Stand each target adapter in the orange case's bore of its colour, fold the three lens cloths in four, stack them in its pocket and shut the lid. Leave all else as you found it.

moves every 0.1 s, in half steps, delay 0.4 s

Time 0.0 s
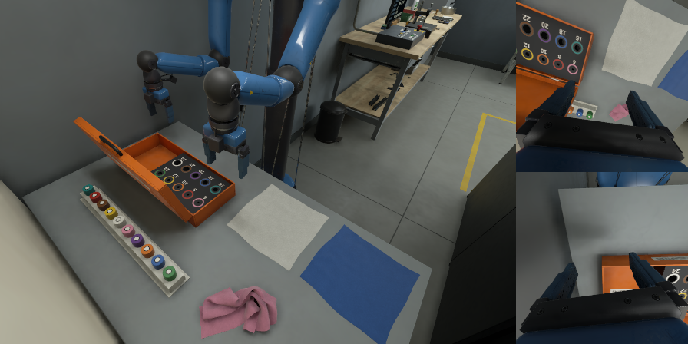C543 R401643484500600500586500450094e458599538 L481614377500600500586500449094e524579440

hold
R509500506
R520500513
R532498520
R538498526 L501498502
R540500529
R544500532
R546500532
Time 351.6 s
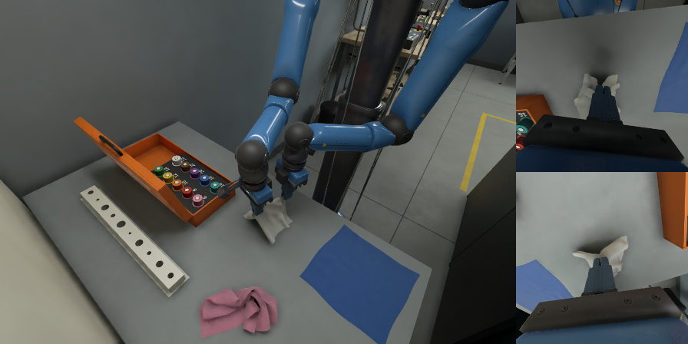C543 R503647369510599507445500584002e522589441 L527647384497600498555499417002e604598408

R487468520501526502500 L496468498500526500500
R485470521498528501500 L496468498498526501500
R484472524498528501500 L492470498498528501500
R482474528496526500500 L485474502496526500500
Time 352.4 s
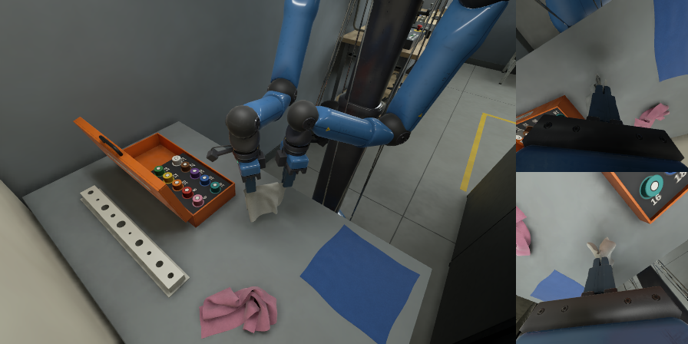C543 R496631379510600499484502599002e521593450 L524632383495600497517498401002e600597407

R476480534489526502500 L473480510489524502500
R476480534489526502500 L476480510490524499500
R475482535491524501500 L474480512490524499500
R473482536491524501500 L471480511489524502500
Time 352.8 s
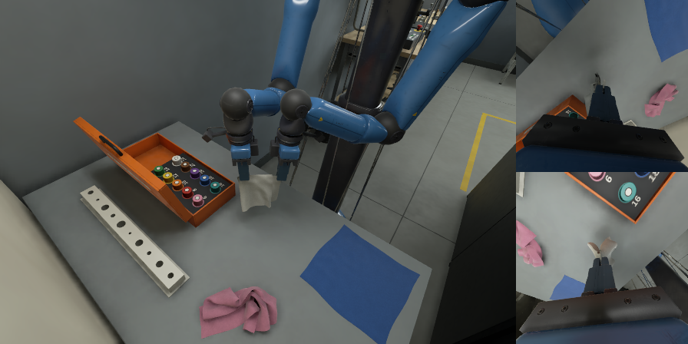C543 R492628385508599491501509600002e522595458 L519628385494599491500491400002e595596407

R473482536492524503500 L471482514489526502500
R470488538492526503500 L466488517491526501500
R467492545495526503500 L459492521494526502500
R465494546497526502500 L454494524497526502500
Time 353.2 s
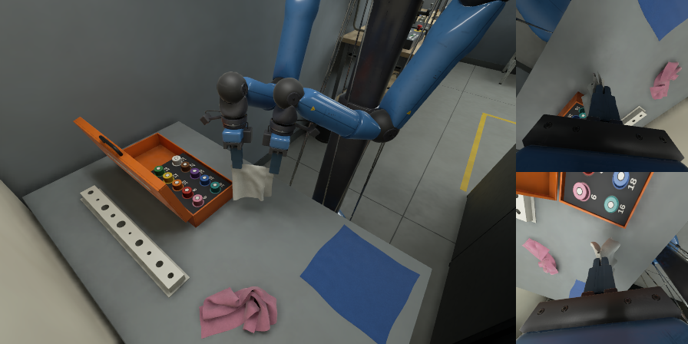C543 R486623393505598482520517597002e524597466 L513623387491598484482483403002e591595408

R463496547497526502500 L450494526497526502500
R464498548498526504500 L450496526498526501500
R464498548499526503500 L452496525498526501500
R468498544498524501500 L457496522497524502500
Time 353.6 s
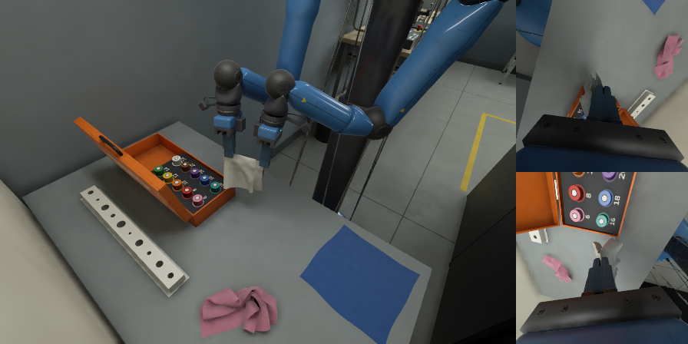C543 R479621402499597476538522590002e527598472 L505621392487597481463477410002e585593410

R473498536498520501500 L463498521497522502500
R481498526499514503500 L474498514498514501500
R489498516499510503500 L484498508500508500500
R494498506 L495498503500504500500
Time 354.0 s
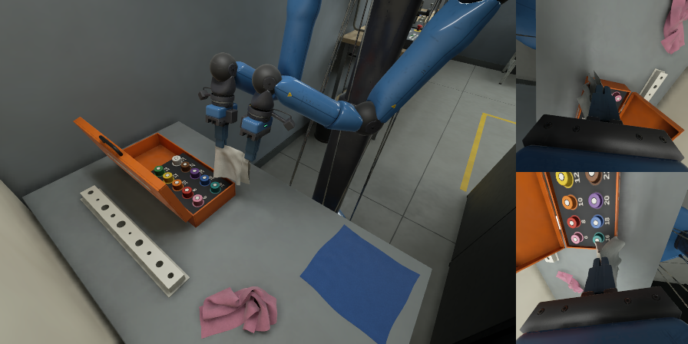C543 R470620414492596475556525579002e529599476 L493620398482597482445475421002e579590411

hold
R500500500
L500500500
hold
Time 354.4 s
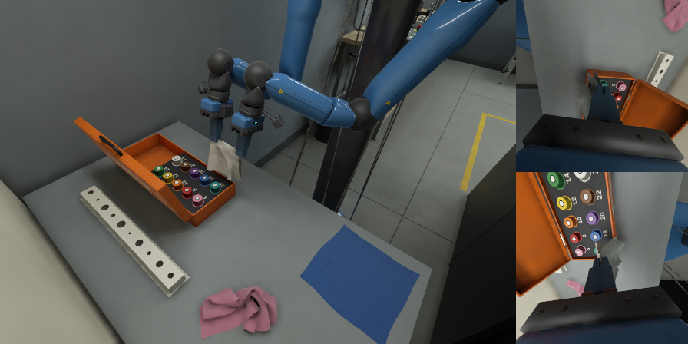C543 R467620418489596475562526574002e530599477 L488620400480596482439474425002e576588412

hold
hold
hold
hold
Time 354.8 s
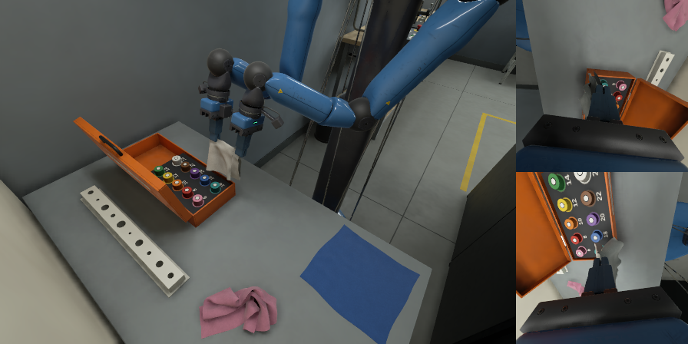C543 R467620418489596475562526574002e530599477 L489620400480596482439474426002e576589412

hold
hold
hold
hold
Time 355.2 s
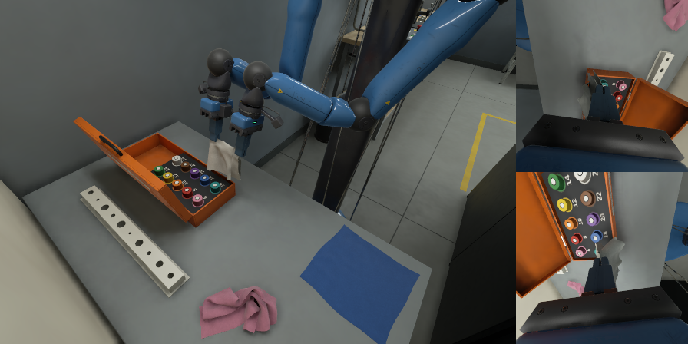C543 R467620418489596475562526574002e530599477 L489620400480596482439474426002e576589412

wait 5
B501497500
B503489500
B507478500
B510468500
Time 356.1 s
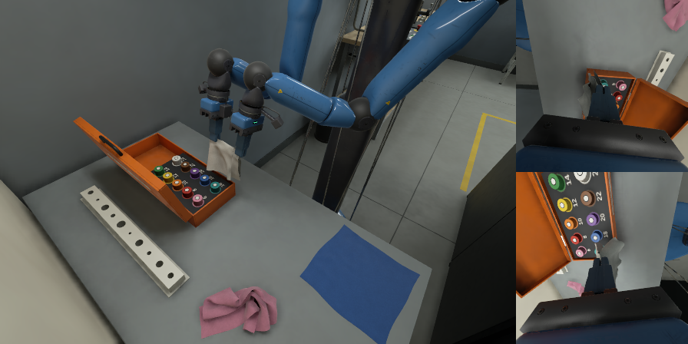C543 R467620418489596475562526574002e530599477 L489620400480596482439474426002e576589412

B513459500
B515452499
B517446499
R498500501 B518442500
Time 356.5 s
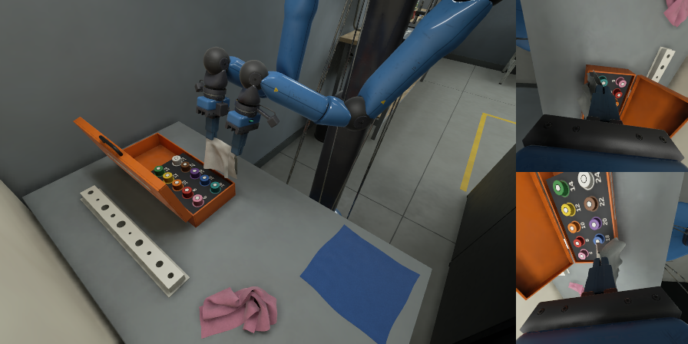C543 R460619420488596475561527574002e522599480 L482620403480596482439474425002e568589415

B519439500
B519438500
B519438500
B518441500
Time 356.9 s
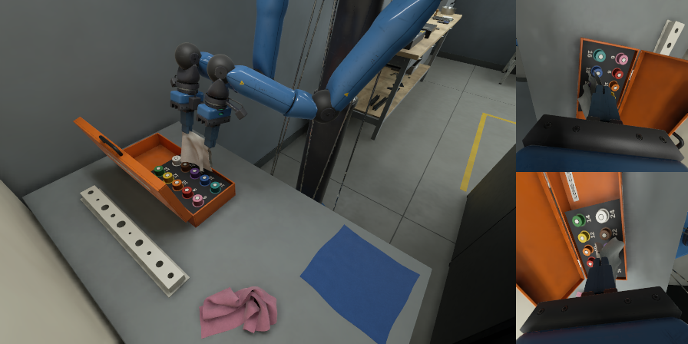C543 R436620430489596475562526574002e499599490 L457620413480596482439474426002e545589424

B517445499
B515450499
B514456500
B511464500
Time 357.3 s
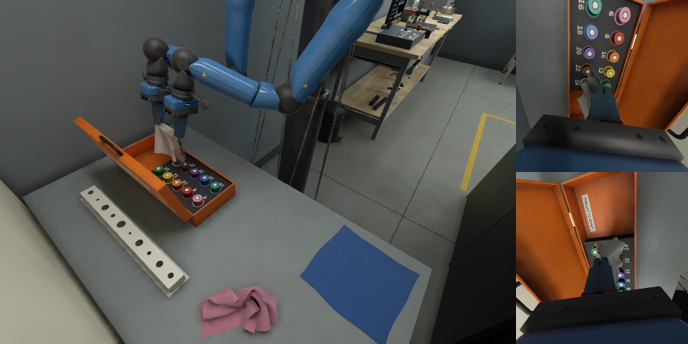C543 R409620441489596475562526574002e472599500 L431620424480596482439474426002e518589435

B508474500
B505483500
hold
hold
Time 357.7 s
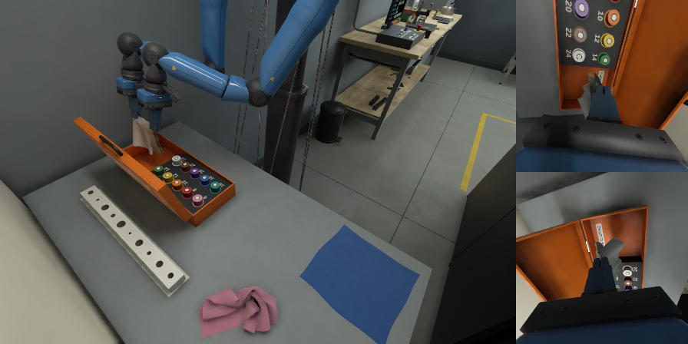C543 R389620450489596475562526574002e453599509 L411620432481596482438474426002e499588443

hold
hold
hold
hold
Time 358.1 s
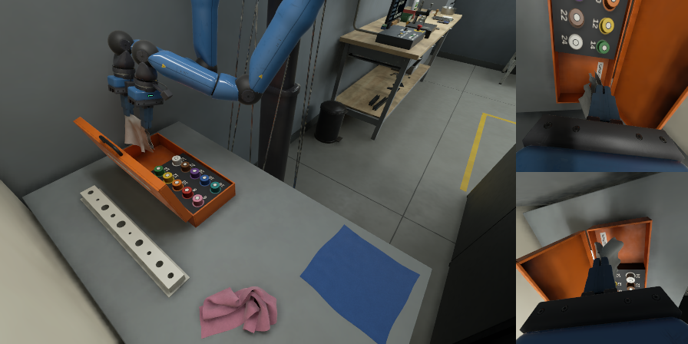C543 R385620451489596475562526574002e449599510 L407620434481596482438474426002e495589445

B500500500
hold
hold
R503502498 L503502498
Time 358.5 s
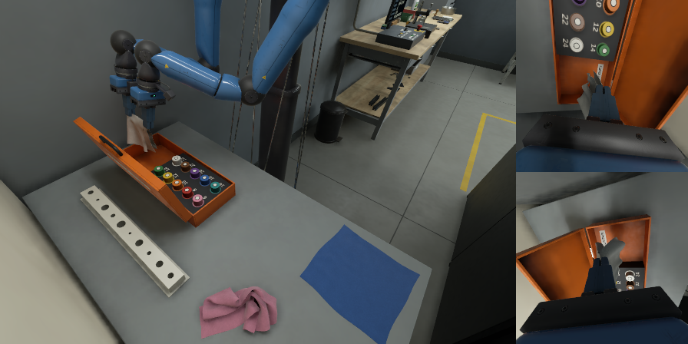C543 R386620451489596475562526574002e449599510 L408620433480596482438474426002e495589445

R502508499 L502508499
R497518499 L497518499
R493526500 L493528497
R492534498 L493534497
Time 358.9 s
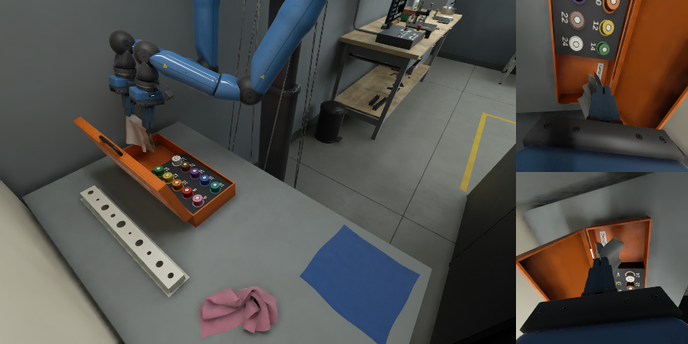C543 R386621451489596475562526574002e449599510 L408621433480596482438474426002e495589445

R493536497 L493536497499500498500
R495538496501500502500 L495536496
R494538494 L494536494
R492534491 L492536491
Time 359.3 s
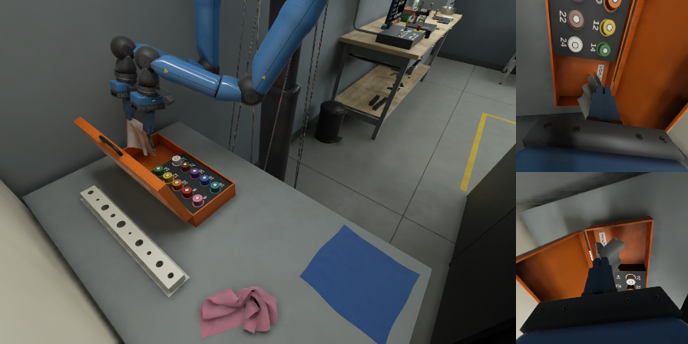C543 R385626451489596475562526574002e450599511 L407626433481596482438474426002e496589445

R488532489 L488532489
R483528485 L484528482500500500500
R482524478 L482524478
R480522475 L480520475
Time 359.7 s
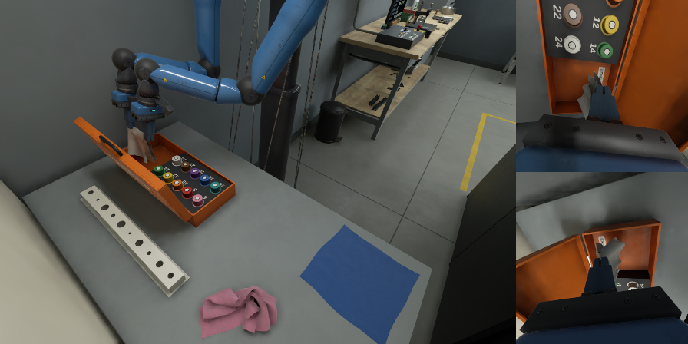C543 R384634449488596476562526574002e451599511 L405634432481597482438474426002e495589444

R478518473 L478518473
R477512472 L477514472
R478512473 L480510475
R488516484 L488516484
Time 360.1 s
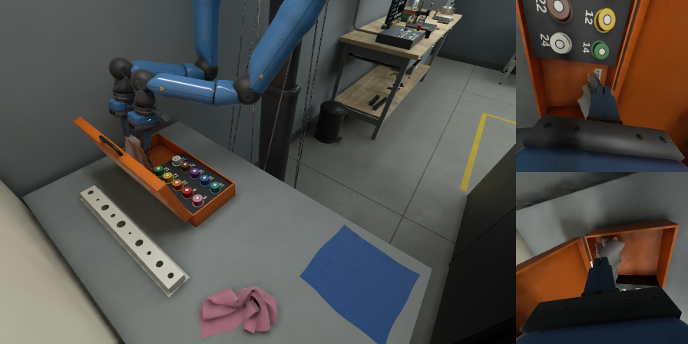C543 R380640445488596476562526574002e447598509 L401640427482597482438474426002e492587443

R499520498502500499500 L499520498
R511518514 L511518514502500499500
R522512527502502499500 L522512527503500498500
R523506528503502498500 L524508527503500498500
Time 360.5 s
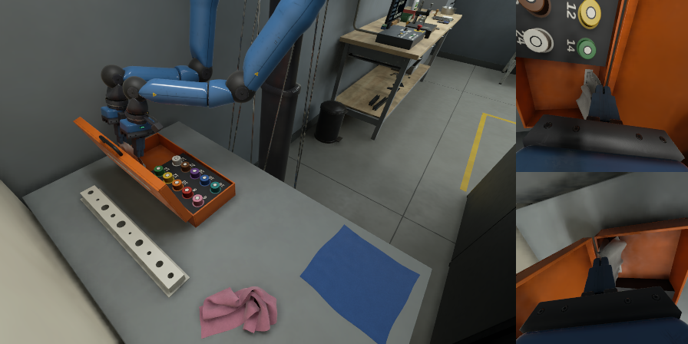C543 R375644439488596476562526574002e443598505 L397644422482597482438474426002e487584440

R520506525503500498500 L520504525
R515504516 L513504518501500497500
R508502509502500499500 L508504509
R502502503 L502502503502500499500
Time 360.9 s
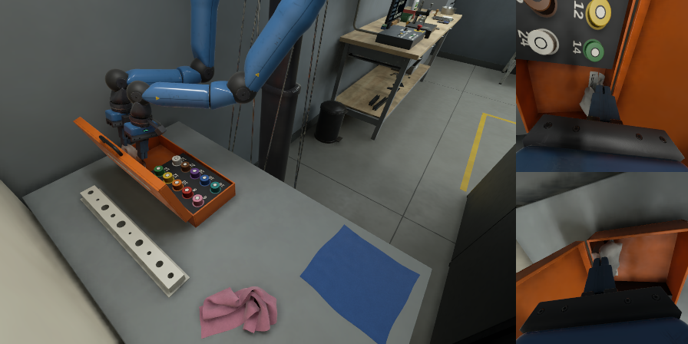C543 R379647444489597478562524574002e446598508 L400647426483597484438476425002e490586442

hold
hold
hold
hold
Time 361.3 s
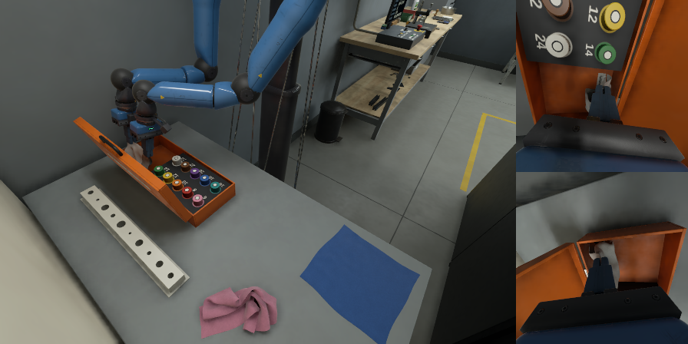C543 R381648446490597479562522575002e448599509 L402648429484597484438477425002e492587443

R504498502 L504498502
R506500506 L507500507
R513502513502500499500 L513502513502500499500
R519502519502500496500 L518502517503500498500
R523504521502500496500 L523504521503500498500
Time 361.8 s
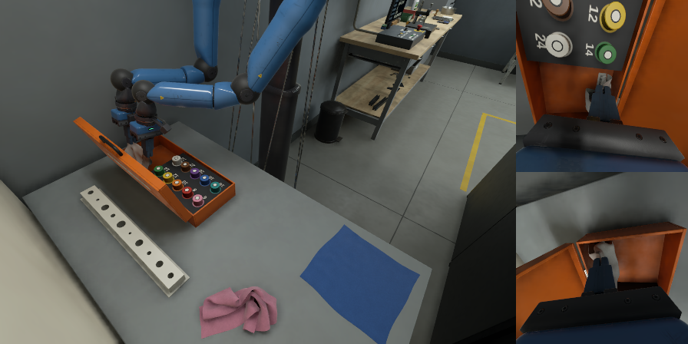C543 R381648446490597479562522575002e448599509 L402648429484597484438478425002e492587443

R525506524503500498500 L525506524503500498500
R523512526505500497500 L523512526503500498500
R519518523 L520518525503500498500
R519522523503500498500 L519522523503502498500
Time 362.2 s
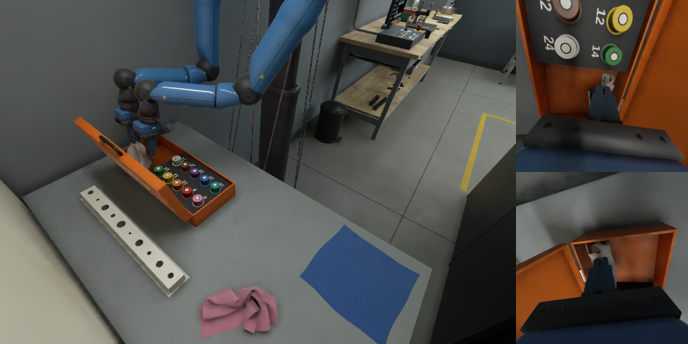C543 R384648449492598480563521575002e451599512 L405648432485598486438479424002e495588444

R518522522503500498500 L518522522503502498500
R517524520503500498500 L517524520503500498500
R516526518 L516526518502500496500
R513526518502500499500 L515528516
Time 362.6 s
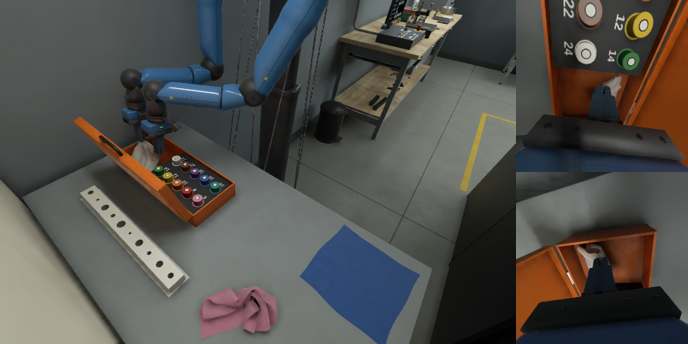C543 R389651455494598483563518576002e456599515 L410651437486598488437482424002e499590445

R512530516 L512530516502500499500
R511532514502500499500 L511532514
R509530511 L509530511
R508528509 L508528509502500499500
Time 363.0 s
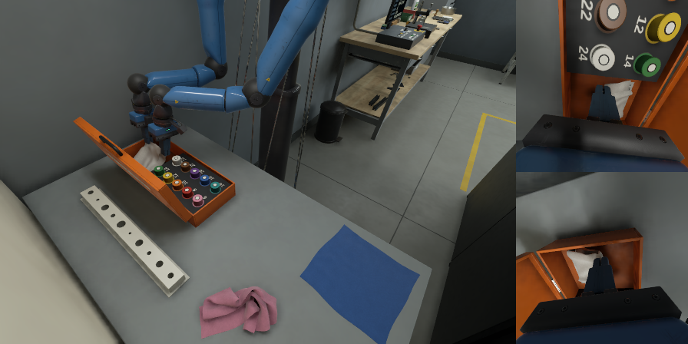C543 R393657459495599485563515576002e459599518 L414657441488599490437485424002e501591446

R506524506 L506524506
R503518505 L502516503
R502510503 L502510503
R501504502 L501504502
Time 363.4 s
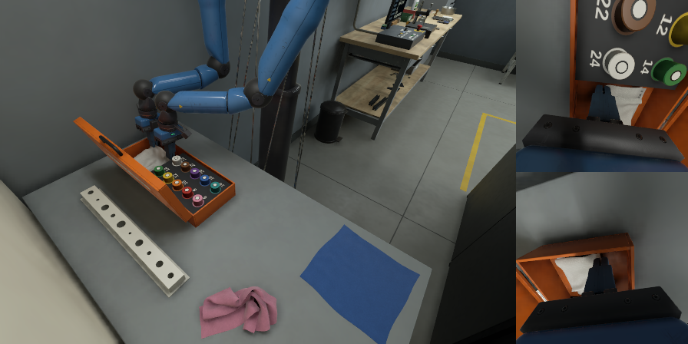C543 R395665462496599485563514576002e461598519 L417665445489599491437486424002e502592447

hold
hold
R500500500500500500514 L500500500500500500514
hold
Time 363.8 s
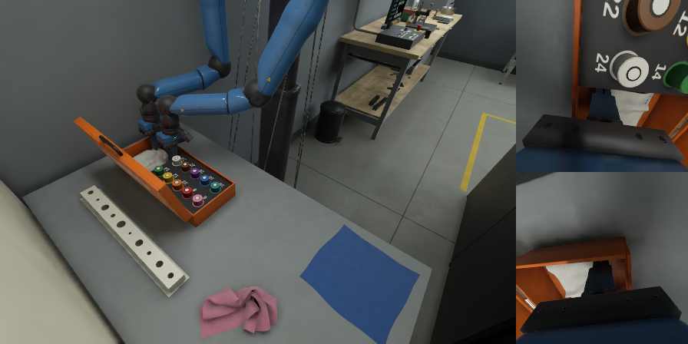C543 R396667463496599485563514576002e461598520 L417667445489599491437486424002e502592447

hold
hold
hold
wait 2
R500498500 L500498500
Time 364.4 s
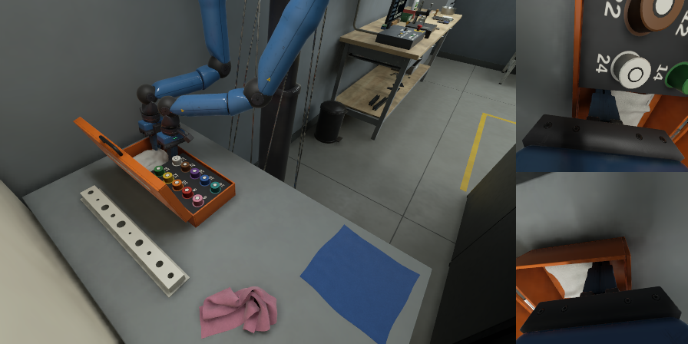C543 R396668463496599485563514576016e461598520 L417668445489599491437486424014e502592447

R500496500 L500496500
R500492500 L500492500
R502488499 L500490500
R502482499 L502482499
R500476500 L502474499
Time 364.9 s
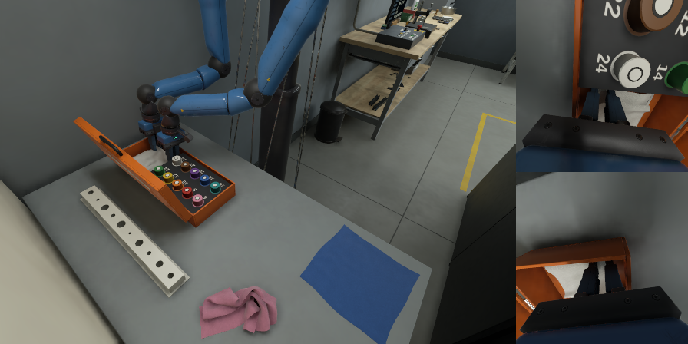C543 R396667463496599485563514576016e461598520 L417667445489599491437486424016e502592447

R500466500 L500466500
R500456500 L501458502
R500450500 L501452502
R501450502500500500503 L502450499500500500503
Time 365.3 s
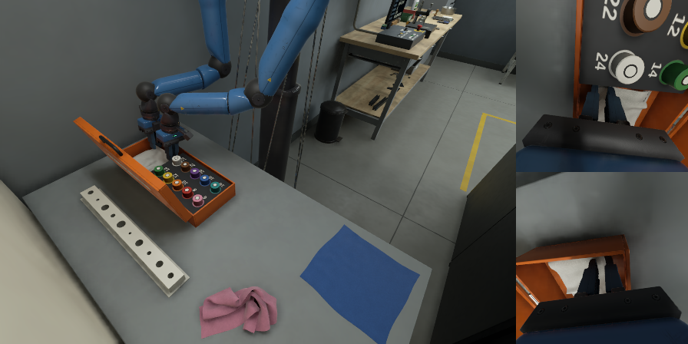C543 R396663463495599485563514576016e462598520 L417663445489599491437486424016e502592447

R502460506503500498500 L512460497501500497500
R504472510507500496507 L524470492504500495506
R503476512508500497500 L530476491506500494500
R503476512508500497503 L530478491504500495510
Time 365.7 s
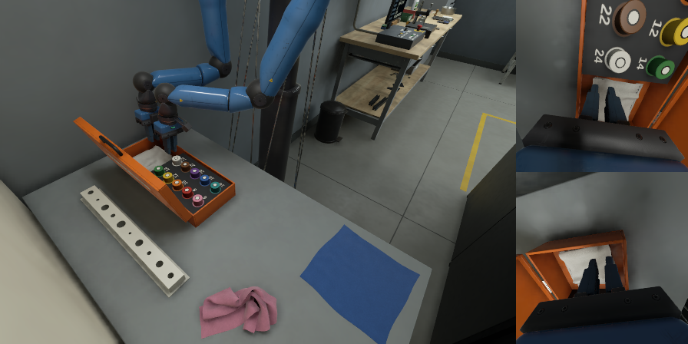C543 R396653463495599485563514576016e462598520 L417653445489599491437486424016e504593447

R505476511508500497500 L528476492503500493500
R506476513508500497503 L528476492505500492503
R504476514508500497500 L531476492506500494500
R503476512508500497503 L531476492504500495503
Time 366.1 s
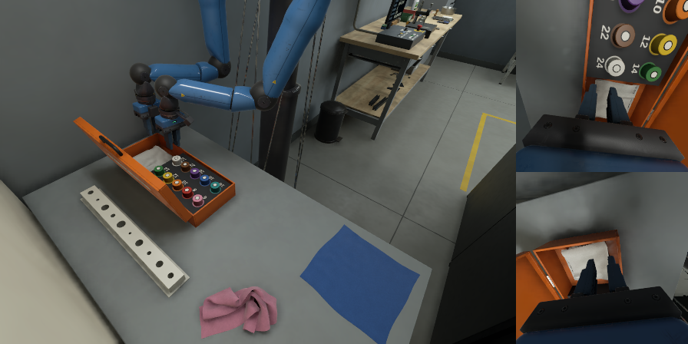C543 R396647465498600491563509577026e461598519 L423647443492600495436491424026e508594446

R503476512508500497500 L528476492503498493500
R503478512508500497500 L528478492503498493500
R503486508 L518486495502500496500
hold
